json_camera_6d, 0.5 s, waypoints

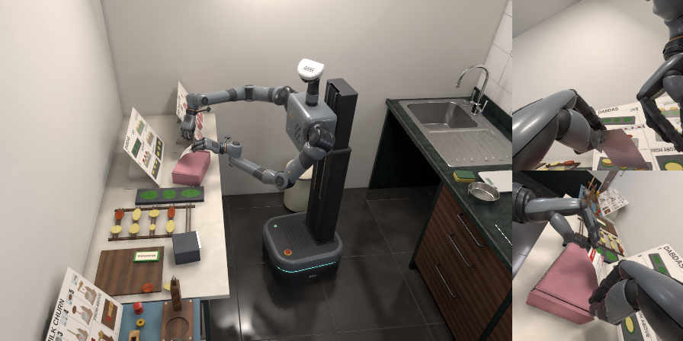R -370 -181 2384, -2 79 61, -34 57 -75, 0, tips 16 38 124, 24 49 124, 6 50 124, -13 51 121. L -333 -129 2275, -92 23 32, 39 41 83, 0, tips 17 -41 123, 24 -50 125, 6 -51 124, -13 -46 120. Base. Camera 1475, 3 -79 -61
{"right": {"position": [-0.370, -0.181, 2.384], "rotation": [0.938, 0.229, -0.259, -0.345, 0.571, -0.745], "gripper": 0.000, "thumb": [0.016, 0.038, 0.124], "index": [0.024, 0.049, 0.124], "middle": [0.006, 0.050, 0.124], "ring": [-0.013, 0.051, 0.121]}, "left": {"position": [-0.333, -0.129, 2.275], "rotation": [-0.061, -0.885, 0.462, 0.389, 0.405, 0.827], "gripper": 0.000, "thumb": [0.017, -0.041, 0.123], "index": [0.024, -0.050, 0.125], "middle": [0.006, -0.051, 0.124], "ring": [-0.013, -0.046, 0.120]}, "base": [0.000, 0.000, 0.000]}

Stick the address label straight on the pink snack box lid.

{"right": {"position": [-0.373, -0.168, 2.377], "rotation": [0.938, 0.229, -0.259, -0.345, 0.571, -0.745], "gripper": 0.000, "thumb": [0.017, 0.041, 0.123], "index": [0.024, 0.051, 0.124], "middle": [0.006, 0.050, 0.124], "ring": [-0.013, 0.051, 0.121]}, "left": {"position": [-0.328, -0.109, 2.289], "rotation": [-0.060, -0.884, 0.463, 0.390, 0.406, 0.827], "gripper": 0.000, "thumb": [0.019, -0.050, 0.120], "index": [0.023, -0.041, 0.121], "middle": [0.006, -0.047, 0.122], "ring": [-0.013, -0.045, 0.120]}, "base": [0.000, 0.000, 0.000]}
